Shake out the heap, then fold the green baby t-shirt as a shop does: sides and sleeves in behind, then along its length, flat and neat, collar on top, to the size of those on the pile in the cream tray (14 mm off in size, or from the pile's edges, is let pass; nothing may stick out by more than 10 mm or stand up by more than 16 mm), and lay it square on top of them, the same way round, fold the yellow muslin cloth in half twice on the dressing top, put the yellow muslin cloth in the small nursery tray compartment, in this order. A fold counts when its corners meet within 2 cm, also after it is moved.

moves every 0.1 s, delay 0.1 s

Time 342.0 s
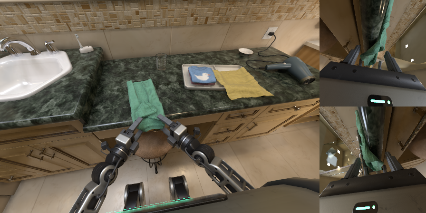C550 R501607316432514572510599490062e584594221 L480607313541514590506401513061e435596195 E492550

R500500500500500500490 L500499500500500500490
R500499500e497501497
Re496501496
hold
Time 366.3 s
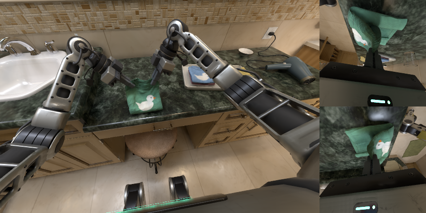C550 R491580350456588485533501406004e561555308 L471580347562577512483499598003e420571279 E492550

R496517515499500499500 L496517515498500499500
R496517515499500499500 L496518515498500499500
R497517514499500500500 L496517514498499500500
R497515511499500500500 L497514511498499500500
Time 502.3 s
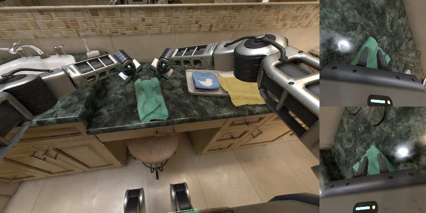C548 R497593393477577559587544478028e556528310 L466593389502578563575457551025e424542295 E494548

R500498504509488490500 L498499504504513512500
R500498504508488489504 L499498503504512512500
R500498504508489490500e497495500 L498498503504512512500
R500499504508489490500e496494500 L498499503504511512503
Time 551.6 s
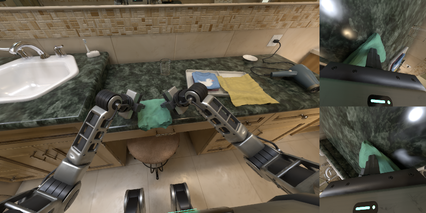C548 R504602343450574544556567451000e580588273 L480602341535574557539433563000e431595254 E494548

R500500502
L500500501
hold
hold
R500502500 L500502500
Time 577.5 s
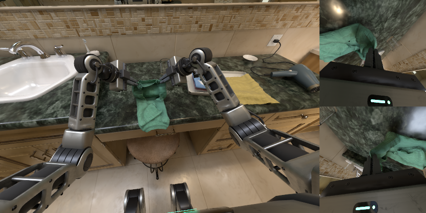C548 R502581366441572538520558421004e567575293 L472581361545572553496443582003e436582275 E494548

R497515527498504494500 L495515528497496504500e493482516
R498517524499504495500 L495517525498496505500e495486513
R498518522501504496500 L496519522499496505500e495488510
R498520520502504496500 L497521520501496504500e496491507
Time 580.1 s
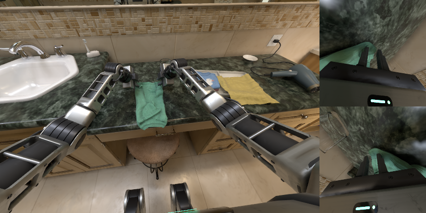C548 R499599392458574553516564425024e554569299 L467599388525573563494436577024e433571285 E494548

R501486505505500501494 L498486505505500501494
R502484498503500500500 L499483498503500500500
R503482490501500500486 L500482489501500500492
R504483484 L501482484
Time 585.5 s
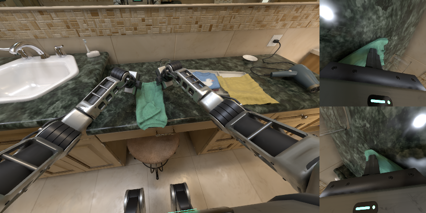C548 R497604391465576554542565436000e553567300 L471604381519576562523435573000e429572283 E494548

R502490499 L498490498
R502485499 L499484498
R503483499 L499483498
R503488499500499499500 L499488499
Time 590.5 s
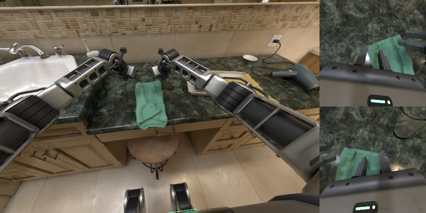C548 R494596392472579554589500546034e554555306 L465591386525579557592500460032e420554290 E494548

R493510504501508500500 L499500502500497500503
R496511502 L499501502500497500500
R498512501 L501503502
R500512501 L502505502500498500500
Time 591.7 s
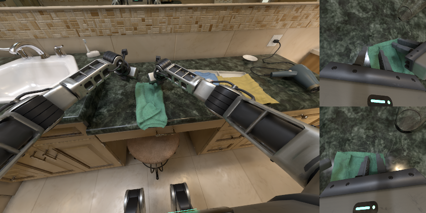C548 R492604394476579557592499540016e548557305 L466593387521579558594500466035e423555291 E494548

R505501502500500500494
R504501501
R503501501499500500497
R504501502
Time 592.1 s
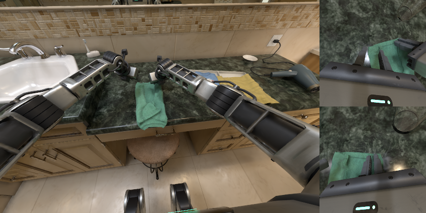C548 R494604395476579556592499540004e549557305 L466593387521579558594500466035e423555291 E494548

R504501502
R503501502
R503501501
hold
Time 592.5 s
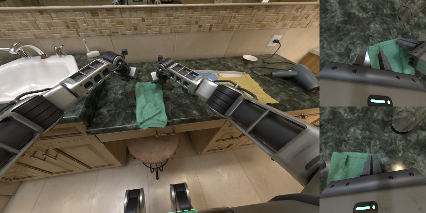C548 R495604395476579556592499540004e549556305 L466593387521579558594500466035e423555291 E494548

hold
hold
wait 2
R500501501501496503500 L503502502500498500500
R500501501501491506500 L506503503500496501500
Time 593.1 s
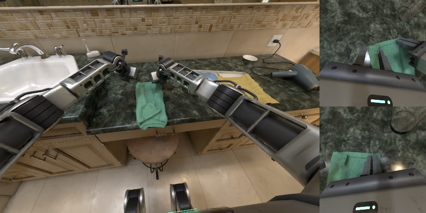C548 R496604395473578556591501542004e550557305 L466594388521579558594500467035e423555291 E494548

R500500500501487508500 L510504504500494501500
R500501500501485510500 L511504504500493500500
R500501500502485510500 L510505504500493500500
R500500500503486510500 L510505505500494500500
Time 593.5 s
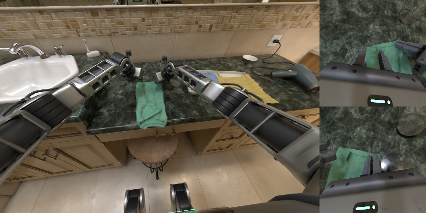C548 R495604395453572550580511559004e555559304 L470595389515579560597500476035e429555293 E494548

R500500500503489508500 L509506504500494500500
R501500500503492506500 L507507503500495500500
L504509503500496500500
L503511502500496500500
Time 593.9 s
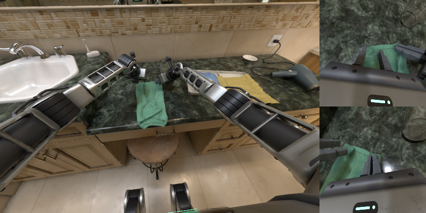C548 R496604395441566546571515569004e556560303 L474598391510579561599500483035e434555294 E494548

L502513502500497500500
L502513501500497500500
L502511501
L501508501500499500496
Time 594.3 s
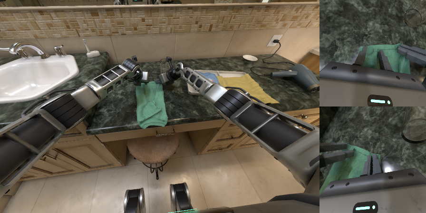C548 R496604395441566546571515569004e556561303 L474603391507579561599500488035e437556294 E494548

L500505501
L498502501500500500490
L497501501500500500490
L496501501500500500495
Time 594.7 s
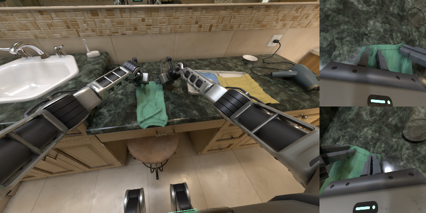C548 R496604395441566547571515569004e556561303 L474604392507579561599500488021e438556294 E494548

L496501500
L496501500500500500493
L496501500
L496501501500500500497
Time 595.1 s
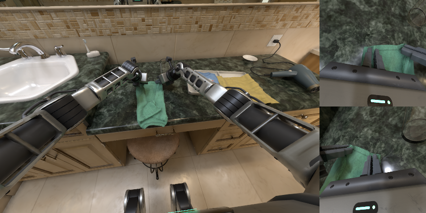C548 R496604395441566547571515569004e556561303 L472604392507579561599500488008e437556293 E494548

L495501501
L495501501
L496501501
hold
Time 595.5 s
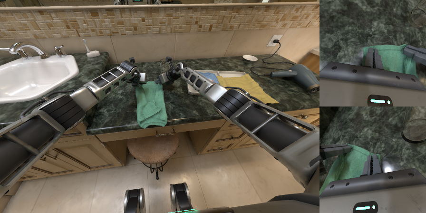C548 R496604395441566547571515569004e556561303 L471604392508579561599500488003e436556293 E494548

hold
L499501500
hold
hold
hold
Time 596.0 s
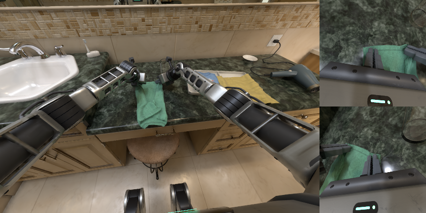C548 R496604395441566547571515569004e556561303 L470604392507579561599500488003e435556293 E494548

R499498500500499500500 L500498500501503498500
R499495500500498501500 L500495500502506496500
R498491499 L500493499503509494500
R498489499501498501500 L501492499504511494500
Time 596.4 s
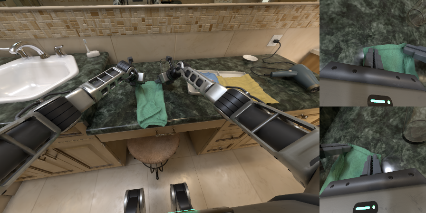C548 R495602395440565545570516570004e556560303 L470603392516576562598496480003e431558292 E494548

R498490498501498501500 L501491499505512494500
R498491498501498502500 L502491499506512493500
R498493498501498502500 L501492499506511494500
R498494499500497502500 L501494499505510494500
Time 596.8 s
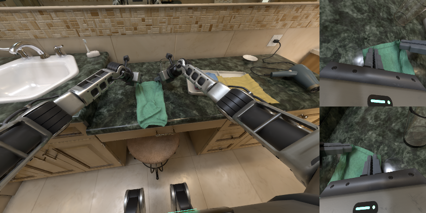C548 R495598394437563545567516572004e558560303 L471599391534569564592489463003e425560289 E494548

R497497499500497502500 L503496500505509495500
R496499499501497502500 L503498500504508495500
R495500498500497502500 L504499499502508496500
R494500498500497502500 L505499500501508496500
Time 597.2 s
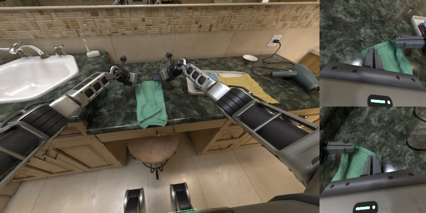C548 R493597394433561542563518575004e557560304 L472598391546563563586485451003e424561288 E494548

R493500498500497502500 L506499500501508496500
R494501498500498502500 L505499500501506496500
R495501499500498502500 L504501500500505497500
R495503499499497501500 L504503500499504498500
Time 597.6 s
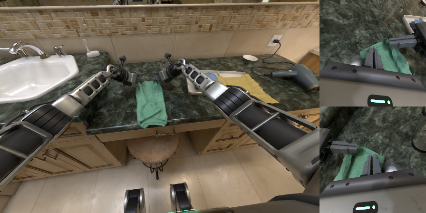C548 R491597393430559539560520578004e554559304 L474598391555559558580481443003e426561289 E494548

R495505499499497501500 L504504501499503498500
R495507499499498501500 L503505501499502498500
R495506499499498501500 L503506500499502499500
R496504499 L502505500499502499500
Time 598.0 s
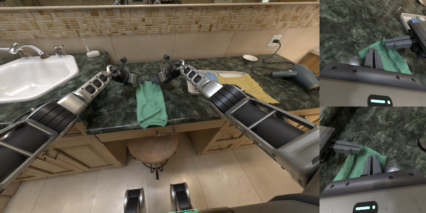C548 R488600393428559536557522579004e549557305 L475600391559559555577479440003e430560290 E494548

R498503499499499500500
hold
hold
hold
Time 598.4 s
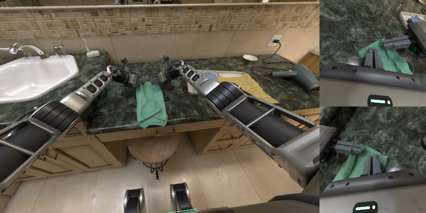C548 R488601392427559535556522580004e548555305 L476601391560559554576478440003e431560291 E494548

R500500500500500500504 L500500500500500500505
hold
R500500500500500500508 L500500500500500500509
hold
hold
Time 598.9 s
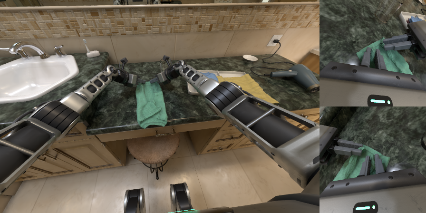C548 R488601392427559535556522580014e548555305 L476601391560559554576478440014e431560291 E494548

hold
R500500500500500500504 L500500500500500500504
hold
R500498500 L499498500
R501495499 L499495499
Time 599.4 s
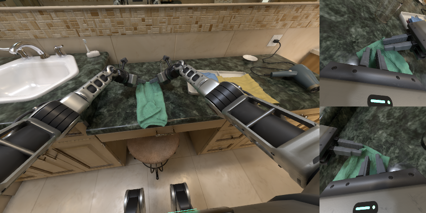C548 R488601392427559535556522580018e548555305 L476600391560559554576478440018e431560291 E494548

R503491499 L498491498
R505489498 L497489497
R505489498500501499503 L495489497499499501503
R507491498500503497500 L494490497499497503500
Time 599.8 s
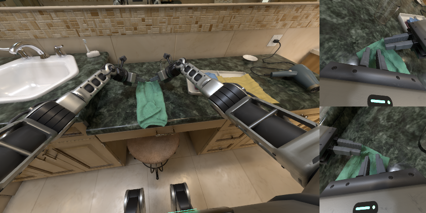C548 R489597392427559535556522580018e553558305 L475597390560559554577478440018e427560290 E494548

R509492499499505494505 L492491497498495505504
R511493500499508492500e514503499 L490493497496492508500
R511493500499511490505 L489494497496489510506
R512495500499512489500 L489495497496488510500
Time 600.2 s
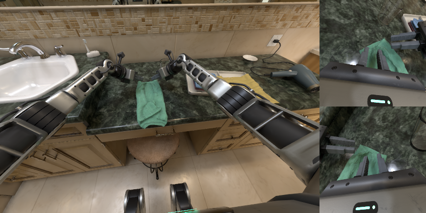C548 R493593392437566541566517574031e560559304 L471593389549566557584483448031e421557289 E494548

R511495501500511490504 L489495497497489509503
R510496501501510492500 L490495498498490508500
R507496500501507494500 L493497499499493506500
hold
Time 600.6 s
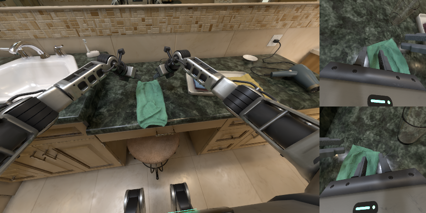C548 R498591392454574550578507562035e563557304 L467591388530573561592493462034e419554290 E494548

L499500500
hold
hold
R498506506501500501500 L501506505501500499500
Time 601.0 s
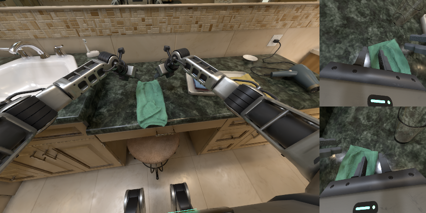C548 R498591392456574550579506561035e563557304 L466591388529574561593494464034e419554290 E494548

R496512512502500502500 L500512511503500499503
R495516514502500502500 L500517513503500499500
R495516512503500502500 L499517512503499499500
R497516507 L500516508
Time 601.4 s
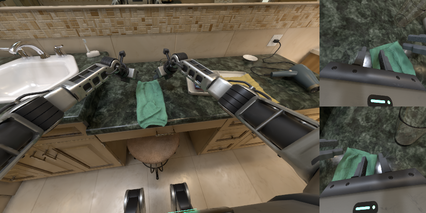C548 R496597397454571553578506562035e557557305 L466597393530571564593494464037e424556291 E494548

R499516503 L500515504
R500514501 L500514501
R501513501 L500513500
R501510501 L500510500
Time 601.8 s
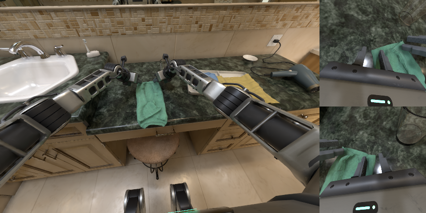C548 R496603398453571553579506562035e554559304 L466603394529571564593494464037e426558291 E494548

R499507500 L500507501500500500496
L501504500
R498502499500500500491 L502502499500500500492
R498503498 L502502499
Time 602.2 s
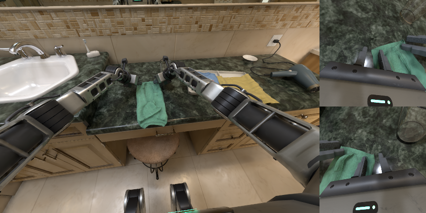C548 R496604398453570553579506562034e553559304 L467604394530570565593494464025e427559291 E494548

R497503497499500500484 L502502499500500500493
R497503497 L504502498
R497503497499500499491 L504502498499500500491
R497503497 L504502498
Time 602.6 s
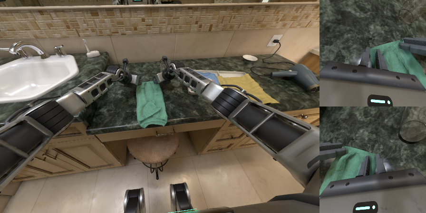C548 R494604397453570553579506562009e553559304 L468604393530570565593493464009e427559291 E494548

R497503497500500500497 L503502499499500501497
R496503497500500500500 L504502498
R497503497 L504502498
R497503497 L503502499500500500500
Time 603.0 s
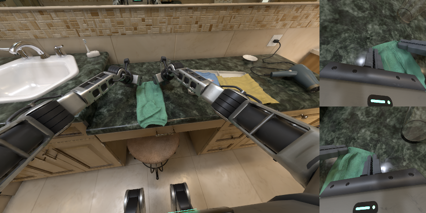C548 R493604396453570554579506561004e554560304 L470604393530571564593494464003e427559291 E494548

L502502499
hold
hold
L500502500
hold
R500503499
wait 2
R500498498500500500500 L500497498501500500500
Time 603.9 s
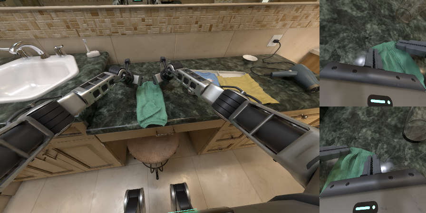C548 R492604395453570554579506561004e554560303 L470604393530570565593494464003e427559290 E494548

R500493496501500501500 L500492497502500499500
R501487495502500502500 L500487496503500499500
R501484494503500502500 L501484495503500499500
R501484494504500502500 L501483494504500499500
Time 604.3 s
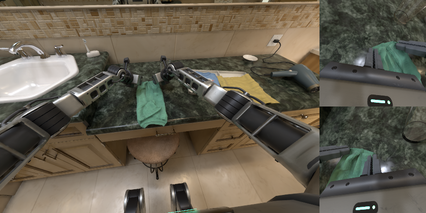C548 R493600394452568555579506562004e559562303 L470600391530568567593494464002e423560289 E494548

R501484493504500503500 L501483493505500498500
R501482492504500504500 L502483491505500498500
R501482489504500504500 L502482489505500498500
R502483487505500504500 L502482488506500497500
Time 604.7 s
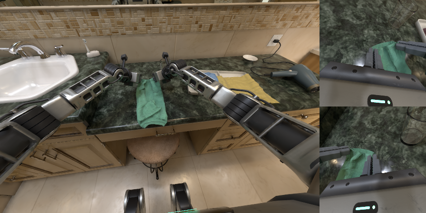C548 R493593390449562559578506562004e567564301 L471593388532562572593494463002e416561285 E494548

R502483487506500504500 L502483487507500497500
R502485488505500504500 L502485488506500498500
R501487490504500503500 L502488490505500498500
R501493494502500502500 L501493495
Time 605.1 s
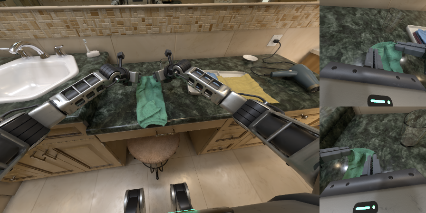C548 R494586385446555564578505562004e573567297 L472586382534554577593494463002e411563281 E494548

L500498498
hold
hold
hold
R501496496502500501500 L501496496501500500500
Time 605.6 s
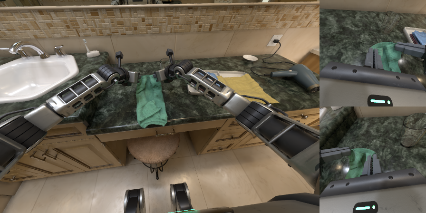C548 R494585384445553564578506562004e574567297 L472585381534553578593494463002e411563281 E494548

R502491491503500502500 L502491490503500499500
R503487487503500503500 L502487486504500498500
R503485485504500503500 L503486485505500498500
R504486483504501503500 L503487484505500498500
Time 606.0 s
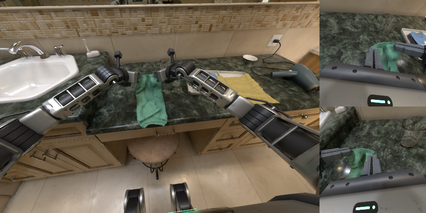C548 R495581380443549566578506562004e578569294 L473581377535549580593494463002e407565278 E494548

R504487483504500503500 L503487483505500498500
R504489482504500503500 L503489482505500498500
R504489481504500503500 L503490481505499498500
R503491480504500503500 L503491479505500498500
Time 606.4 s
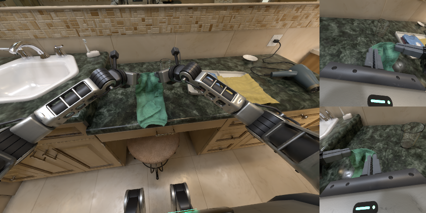C548 R497575372442542570578505562004e583572289 L474575369536541583593494463002e404569273 E494548

R503492480504500503500 L503491480505500499500
R503493482504500503500 L503493482504500499500
R503494486503500503500 L503495486503500499500
R502497492 L501497492
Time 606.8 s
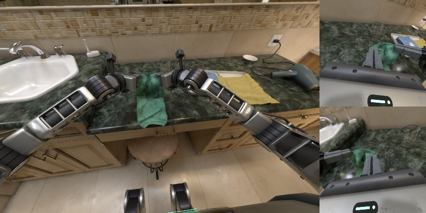C548 R498572364440535572578505562004e587576284 L475572361537535586593495462002e402572268 E494548

hold
hold
hold
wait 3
R498501494501499500500 L503501495501501499500
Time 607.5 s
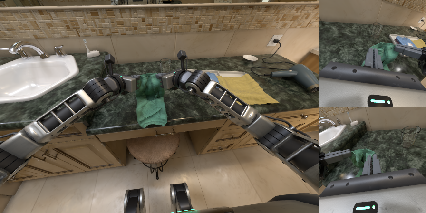C548 R498572363440534572578505562004e587576284 L475571360537534586593495462002e402572267 E494548

R497502487502499501500 L508502489502501499500e515526485
R496504482503499502500 L510503484503502499500e539551471
R496504481503498502500 L509504482504502499500e558560461
R497505480503498502500 L506506481504501499500e565551457
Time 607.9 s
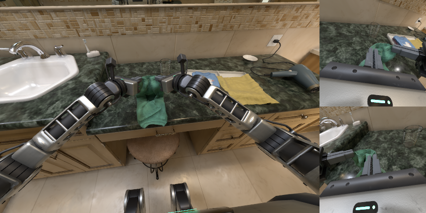C548 R497573357438531572577505564004e589580279 L479572355540531586591495460002e416589257 E494548

R498506480502499502500 L505507481503500499500e563537459
R500508481502499502500 L505509482502500499500e557525462
R501509482502499502500e498518476 L504510483502500499500e546516465
R502512482e488526467 L503512483e532509467
